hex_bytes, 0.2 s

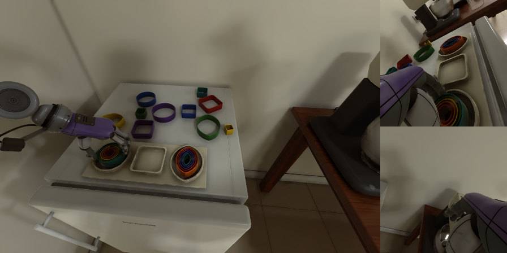R 340 -25 158, 0 100 0, 44 0 90, 96, tips 15 -12 123, 21 106 124, 4 106 125, -13 107 122. L -227 369 267, 1 100 1, -95 2 -32, 64, tips 15 -6 124, 24 -85 125, 6 -85 125, -10 -43 56. Base. Head 26 45. Camera 401, 0 70 71, 100 0 0

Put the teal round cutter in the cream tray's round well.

8008008008008008000008008008008008008008008008008008008008017FE7EA8008008005557FC88E7FF8067B28018057B780C800800800800800800800800
